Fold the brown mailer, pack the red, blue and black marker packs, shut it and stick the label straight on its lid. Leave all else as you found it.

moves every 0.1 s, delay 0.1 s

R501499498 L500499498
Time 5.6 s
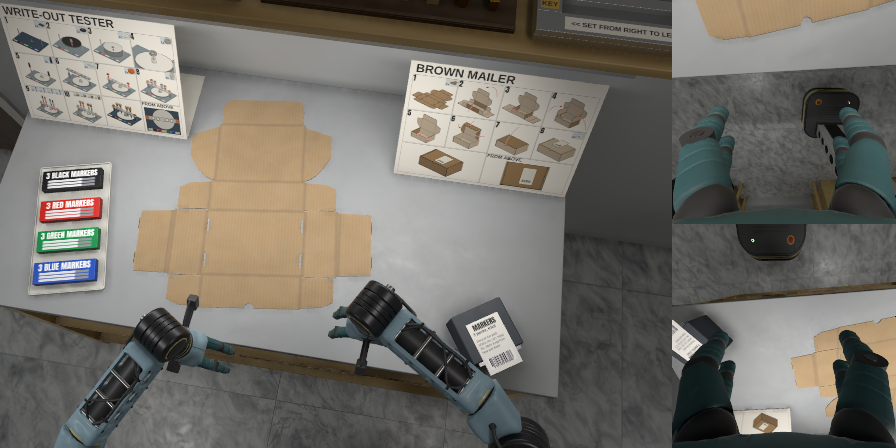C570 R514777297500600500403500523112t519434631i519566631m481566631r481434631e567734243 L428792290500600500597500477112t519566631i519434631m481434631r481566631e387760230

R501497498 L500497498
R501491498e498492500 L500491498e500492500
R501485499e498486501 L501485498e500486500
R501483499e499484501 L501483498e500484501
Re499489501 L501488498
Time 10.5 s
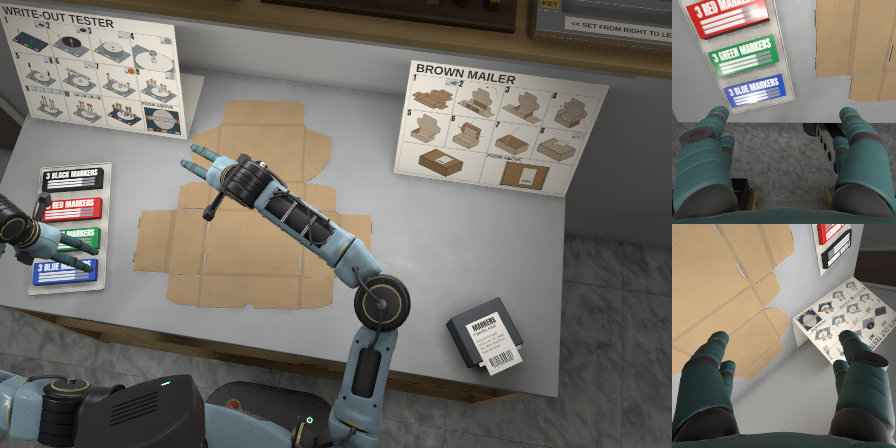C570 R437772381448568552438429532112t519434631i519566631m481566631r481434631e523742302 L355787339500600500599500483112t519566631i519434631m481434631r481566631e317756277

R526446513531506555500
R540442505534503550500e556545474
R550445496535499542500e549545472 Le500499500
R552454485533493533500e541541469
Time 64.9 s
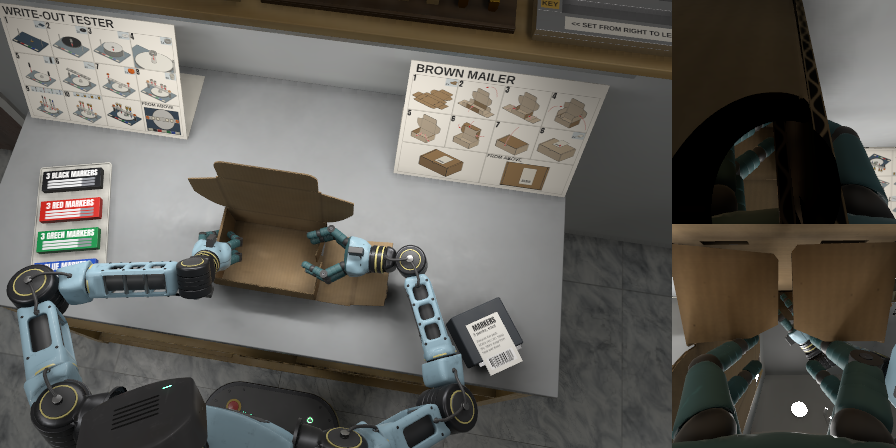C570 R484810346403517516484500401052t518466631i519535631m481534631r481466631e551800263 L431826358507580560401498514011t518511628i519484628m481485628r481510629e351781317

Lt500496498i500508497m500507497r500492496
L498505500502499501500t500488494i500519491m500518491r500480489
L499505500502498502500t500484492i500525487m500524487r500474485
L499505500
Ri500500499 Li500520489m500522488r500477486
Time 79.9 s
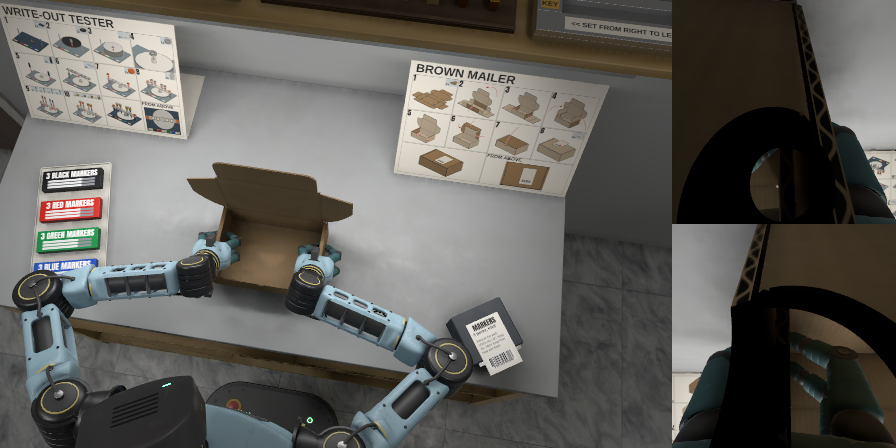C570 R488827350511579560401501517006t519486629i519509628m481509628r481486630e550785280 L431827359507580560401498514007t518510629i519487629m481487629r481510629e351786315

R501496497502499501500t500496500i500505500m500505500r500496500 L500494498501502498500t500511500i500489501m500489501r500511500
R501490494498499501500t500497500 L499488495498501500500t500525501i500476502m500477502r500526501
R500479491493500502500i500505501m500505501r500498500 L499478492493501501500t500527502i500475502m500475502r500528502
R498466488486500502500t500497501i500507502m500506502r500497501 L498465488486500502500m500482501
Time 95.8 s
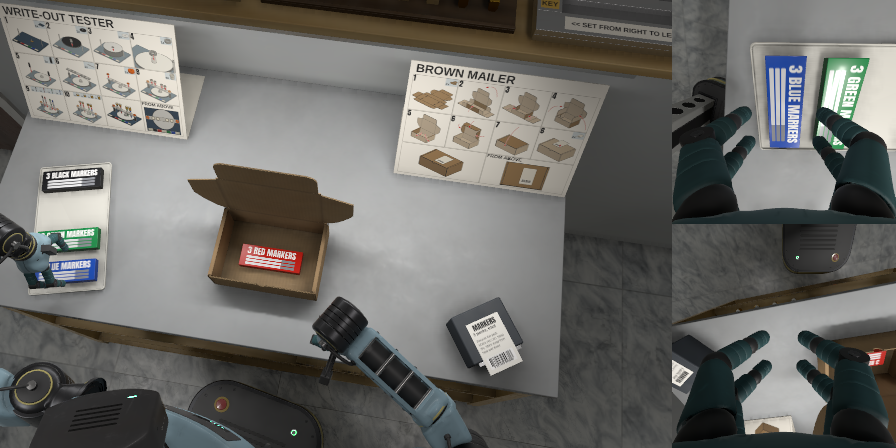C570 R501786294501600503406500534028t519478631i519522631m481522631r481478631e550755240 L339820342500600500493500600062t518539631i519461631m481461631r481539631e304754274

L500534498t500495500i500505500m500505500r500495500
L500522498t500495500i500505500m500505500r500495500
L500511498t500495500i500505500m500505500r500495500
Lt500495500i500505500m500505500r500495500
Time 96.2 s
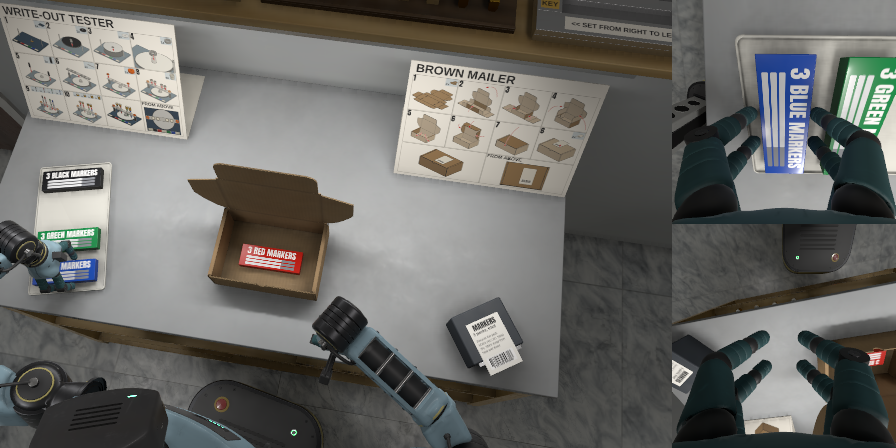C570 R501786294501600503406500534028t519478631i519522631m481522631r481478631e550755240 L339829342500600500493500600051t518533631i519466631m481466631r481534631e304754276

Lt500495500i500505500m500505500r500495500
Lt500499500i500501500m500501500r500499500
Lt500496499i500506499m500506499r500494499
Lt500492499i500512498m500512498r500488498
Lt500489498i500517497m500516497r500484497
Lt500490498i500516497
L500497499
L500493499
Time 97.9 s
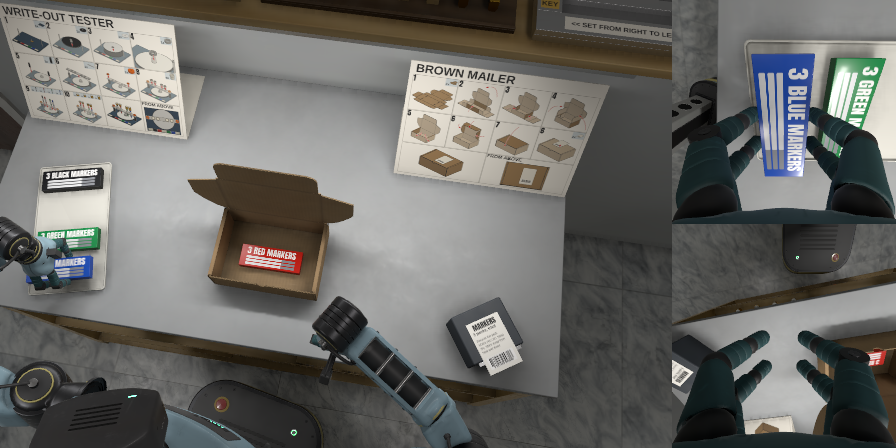C570 R501786294501600503406500534028t519478631i519522631m481522631r481478631e550755240 L339822342500600500493500600046t518530631i519468631m481469631r481531631e304754274

L534462514501505500500
L554455521500507500500
L567461524500509500500
L579472525500509500500
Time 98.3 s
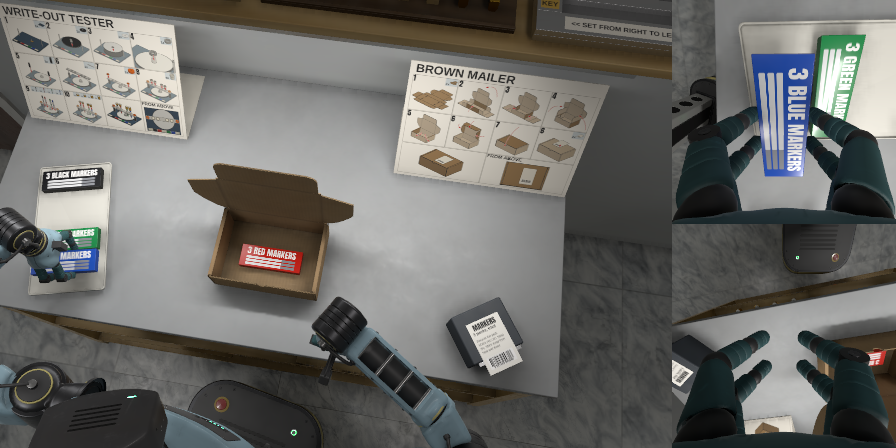C570 R501786294501600503406500534028t519478631i519522631m481522631r481478631e550755240 L349812346500600500497500600046t518530631i519468631m481469631r481531631e306756285

L587479523500510500500
L591484519500510500500e543516578
L593488514500509500500e550511573
L592492508500507499500e558509566
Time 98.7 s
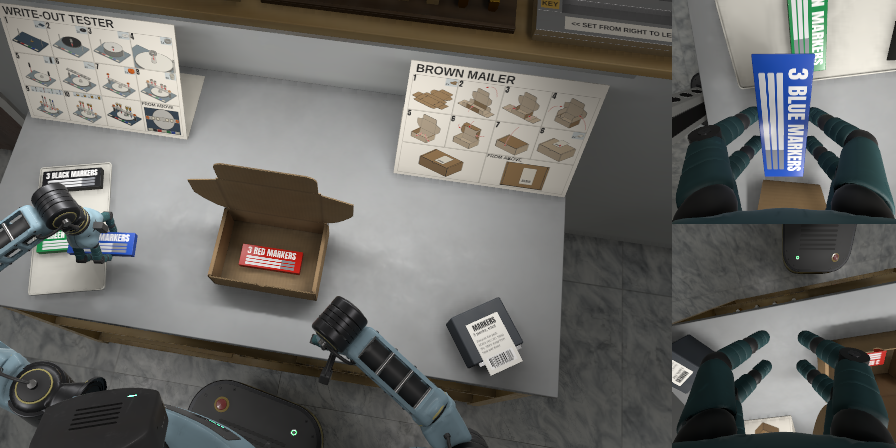C570 R501786294501600503406500534028t519478631i519522631m481522631r481478631e550754240 L375806354499600500508500600046t518530631i519468631m481469631r481531631e318762310

L592495503501505499500e561506558
L592497499501504499500
L592499495
L592499493501503499500
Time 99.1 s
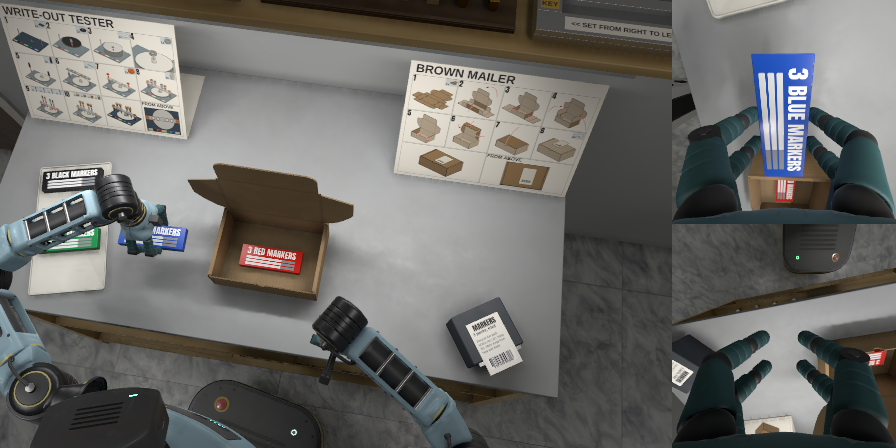C570 R501786294501600503406500534028t519478631i519522631m481522631r481478631e550755240 L404804355499600500514500599046t518530631i519468631m481469631r481531631e338763327

L592499491
L591500490500502499500
L591502489500502499500
L590512488
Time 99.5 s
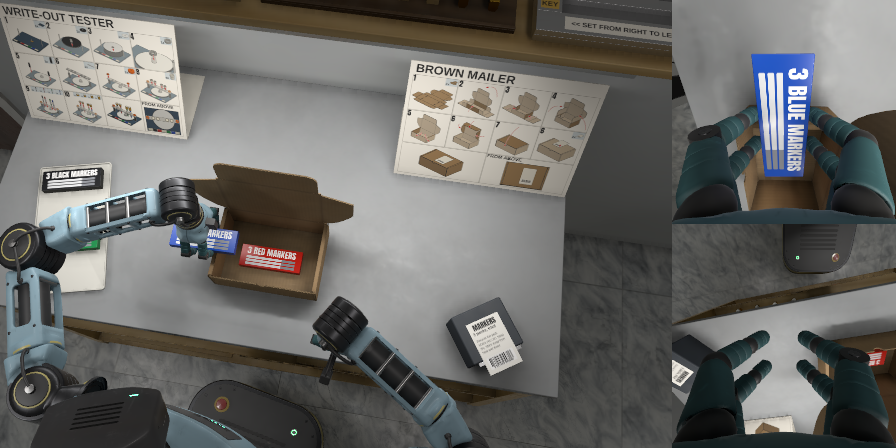C570 R501786294501600503406500534028t519478631i519522631m481522631r481478631e550755240 L433804353499600500516501599046t518530631i519468631m481469631r481531631e363764336

L585524487
L563541489
L537553493
L515550497
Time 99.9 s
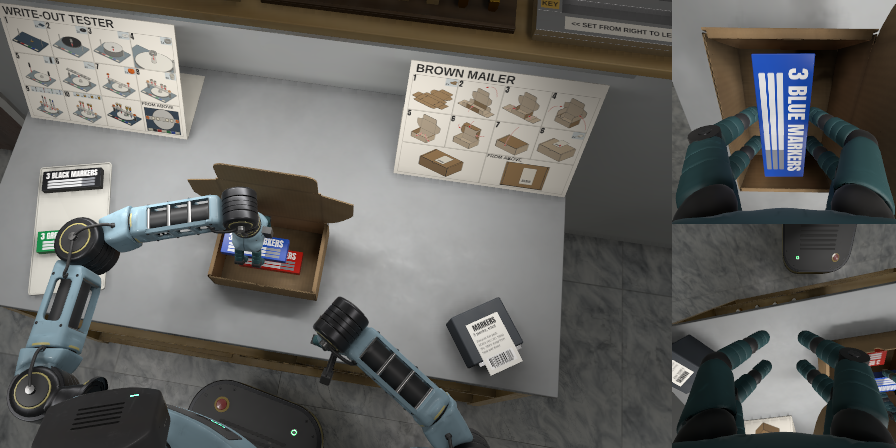C570 R502786294501600503406500534028t519478631i519522631m481522631r481478631e550755240 L458812349499600499517501598046t518530631i519468631m481469631r481531631e384767335

L503540499t500493499i500511498m500511498r500489498
L499524501501500499500t500498500i500504500m500504500r500496500
Lt500501500i500499500m500499500r500501500
Lt500503500i500497500m500497500r500503500
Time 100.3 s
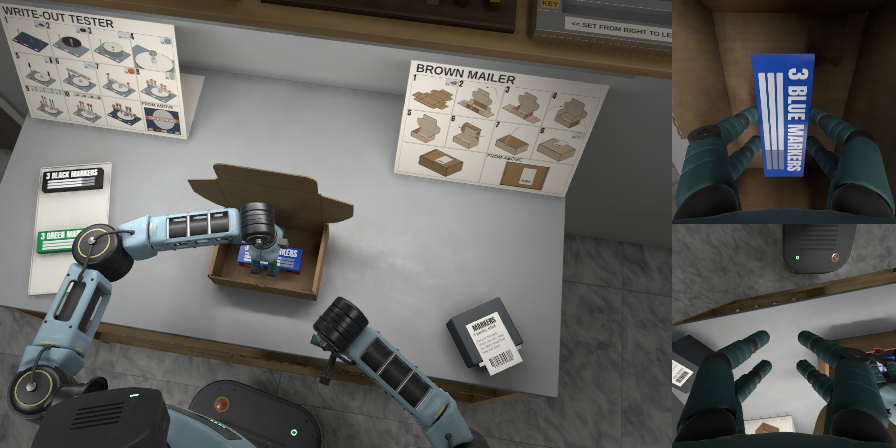C570 R501786294501600503406500534028t519478631i519522631m481522631r481478631e550755240 L460824349500600500517500598047t518531631i519467631m481468631r481532631e385771334

Lt500505500i500495500m500495500r500505500
L498500499t500511500i500490500m500490500r500511500
L498500499t500509500i500492500m500492500r500509500
Lt500505500i500495500r500506500
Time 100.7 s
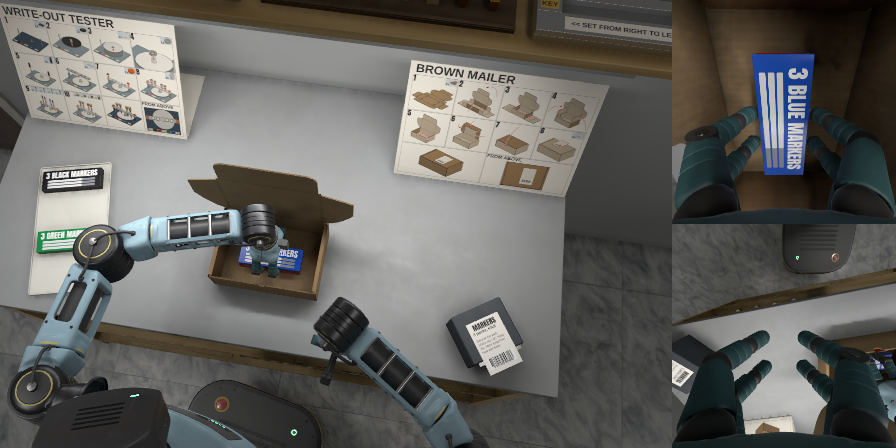C570 R501786294501600503406500534028t519478631i519522631m481522631r481478631e550755240 L460824349500600500517500598062t518539631i519461632m481461632r481539632e385771334

Lr500502499
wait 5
L498500500
hold
hold
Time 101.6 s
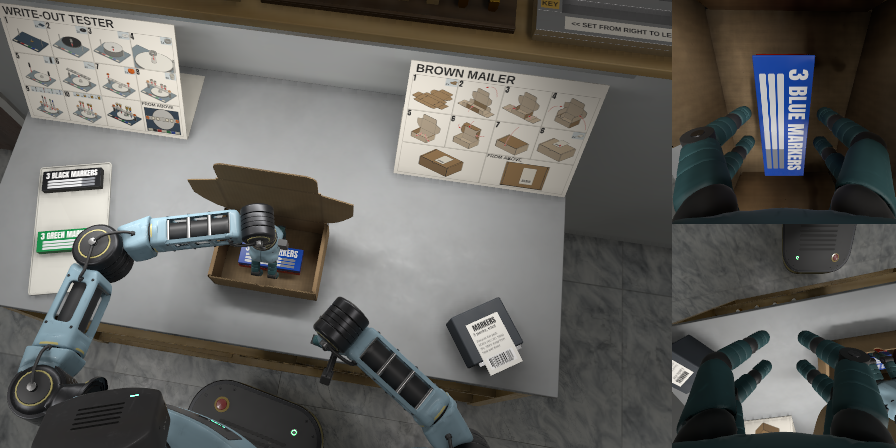C570 R501786294501600503406500534028t519478631i519522631m481522631r481478631e550755240 L460825349500600500517500598068t518542631i519458632m481458631r481542631e385771334

hold
hold
L499486499
L497472499
L491453499
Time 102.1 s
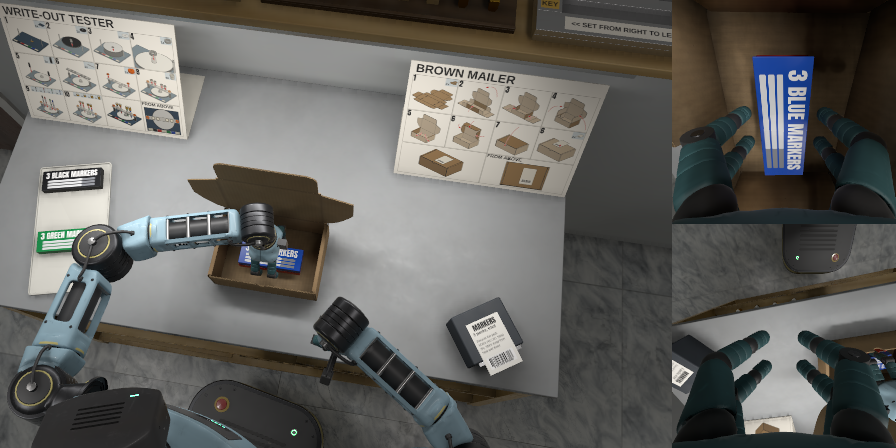C570 R501786294501600503406500534028t519478631i519522631m481522631r481478631e550755240 L460822349500600500517500598068t518542631i519458632m481458631r481542631e384770334

L480444499
L458449502
L436461506
L421476511500499500500
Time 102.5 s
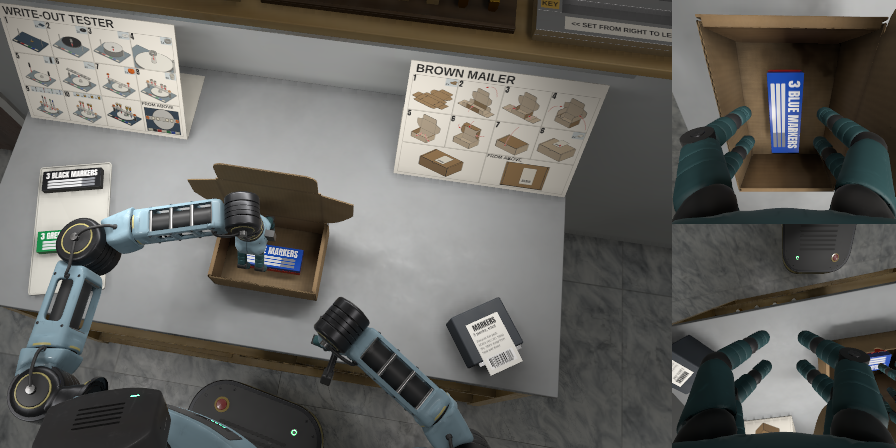C570 R501786294500600503406499534028t519478631i519522631m481522631r481478631e550755240 L450806350500600501517499598068t518542631i519458632m481458631r481542631e375764336

L415488515499497500500
L414496518499495501500
L415500519499494501500
L415501521500494501500
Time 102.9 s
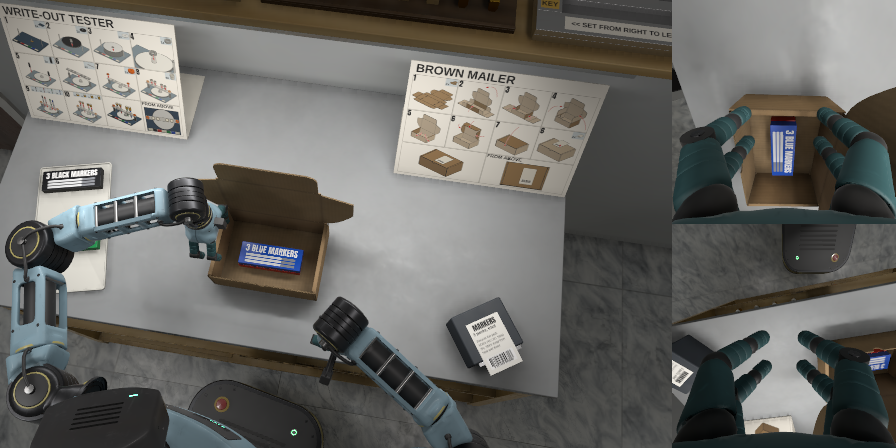C570 R501786294500600503406500534028t519478631i519522631m481522631r481478631e550755240 L424803355501600500513499599068t518542631i519458632m481458631r481542631e352764333

L416502522500494501500
L416503523500494501500
L417503524500494501500
L419503525500494501500
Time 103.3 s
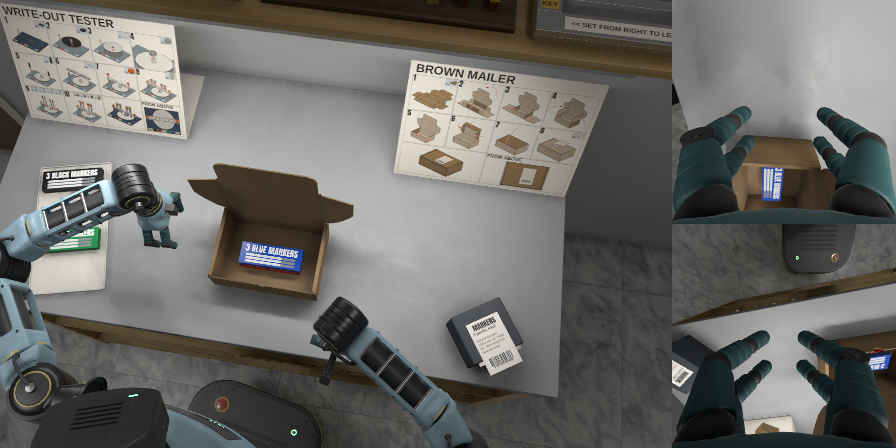C570 R501786294500600503406500534028t519478631i519522631m481522631r481478631e550755240 L399804363501600501507499600068t518542631i519458632m481458631r481542631e333764324

L420504527500495501500
L422505531500495501500
L424506535500495501500
L426507539500495501500
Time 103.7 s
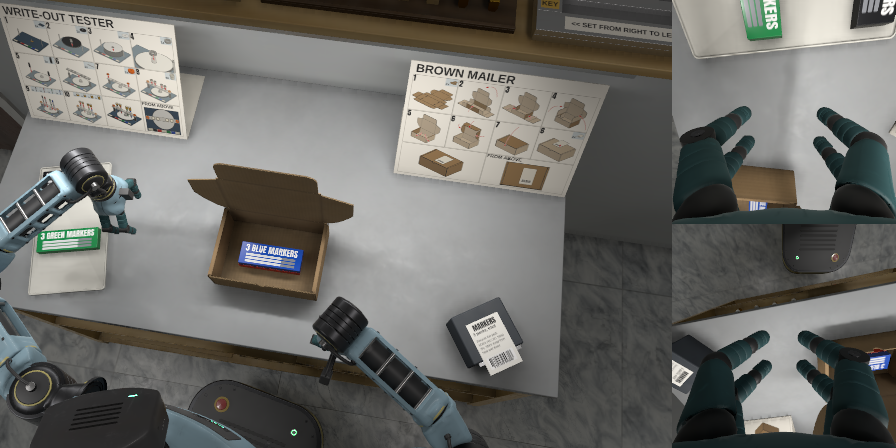C570 R501786294501600503406500534028t519478631i519522631m481522631r481478631e550755240 L374806372501600500501500600068t518542631i519458632m481458631r481542631e324763316

L427508543500495501500
L428509547501495501500
L429510549501496501500e512497513
L431510552501496501500e524498522
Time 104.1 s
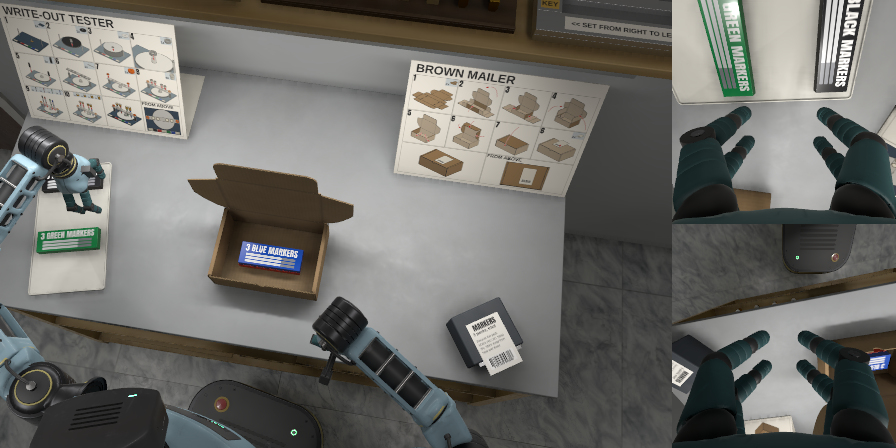C570 R501786294501600503406500534028t519478631i519522631m481522631r481478631e550755240 L352808387501600499496501600068t518542631i519458632m481458631r481542631e324763316

L435510551501496501500
L453507537
L473504520
L489501507502499502500
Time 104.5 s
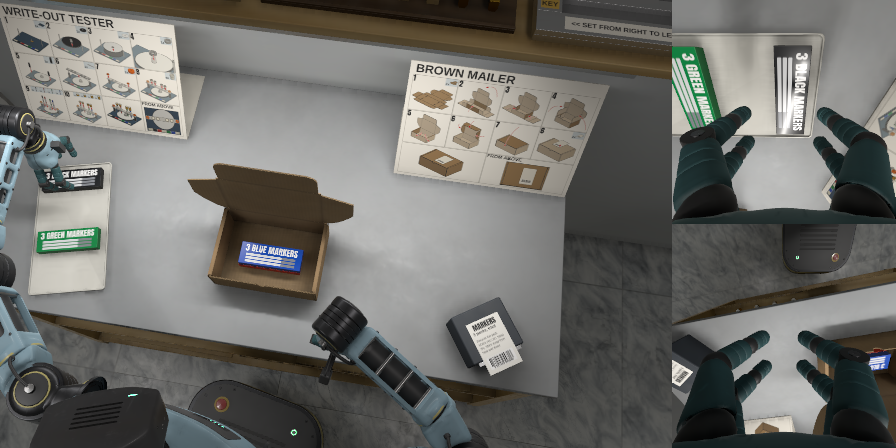C570 R501786294501600503406500534028t519478631i519522631m481522631r481478631e550755240 L336811400502600499493501600068t518542631i519458632m481458631r481542631e333762324

hold
hold
hold
hold
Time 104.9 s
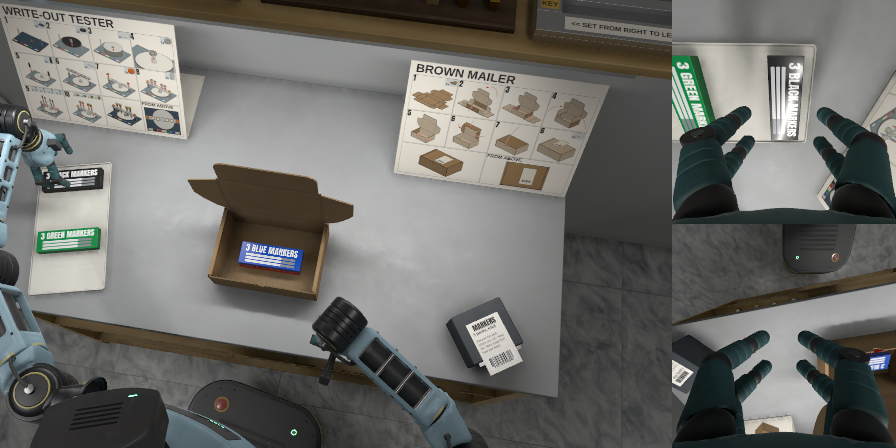C570 R501786294501600503406500534028t519478631i519522631m481522631r481478631e550755240 L334811401500600500492500600068t518542631i519458632m481458631r481542631e333762324

hold
L501499498
L502499498
hold
hold
